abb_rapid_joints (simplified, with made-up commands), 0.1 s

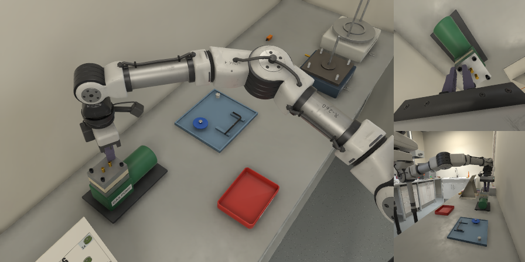R joints 14 105 -100 62 108 -88 165, 858 186 146, -1 0 -100, -88 48 0, 15. Torso joints 607. Base. Camera 379 533 866, 36 -55 -75, -82 -57 3
MoveAbsJ [14.2,104.6,-100.3,62.4,107.8,-88.4,165.4], v10, fine, tool0;
g_MoveTo 14.6;
Set_torso [607.2];
Set_base [0.0,0.0,0.0];

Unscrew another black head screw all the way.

MoveAbsJ [14.1,104.6,-100.2,62.5,107.8,-88.4,165.6], v10, fine, tool0;
g_MoveTo 0.0;
Set_base [0.1,0.0,0.0];
